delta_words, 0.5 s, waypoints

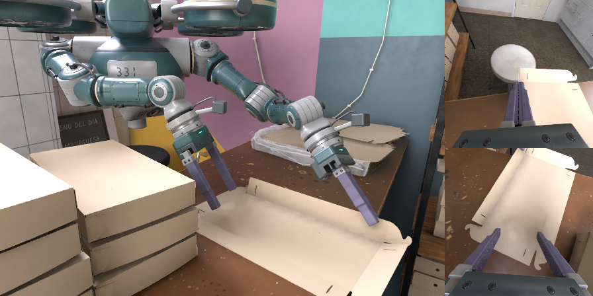R 3 268 571, 48 86 -19, -38 0 -93, 80. L 261 272 485, 41 69 -60, -64 -25 -73, 0. Camera 307, 0 29 96, 100 -1 0

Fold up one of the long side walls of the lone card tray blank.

R left 21 up 18 away 9 tipaway 7 cw 11 L left 24 down 3 away 10 tipaway 15 cw 5 tipright 13
